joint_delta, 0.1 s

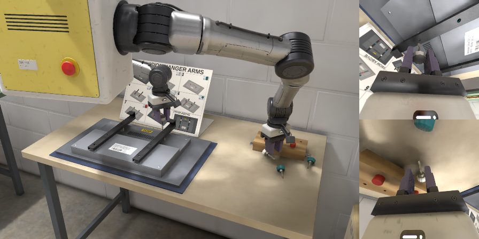R joints 63 68 -113 76 91 -40 -29, 395 -569 853, 0 0 -100, -62 79 0, 26. L joints 67 -3 -105 83 68 -75 133, 394 -131 940, 0 0 -100, -64 76 0, 27. Torso joints 503. Base. Camera -749 -486 1531, 87 22 -45, 24 -97 -1

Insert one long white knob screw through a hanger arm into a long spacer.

R500500500501499501501500 L497499498499497501501474 B500500500
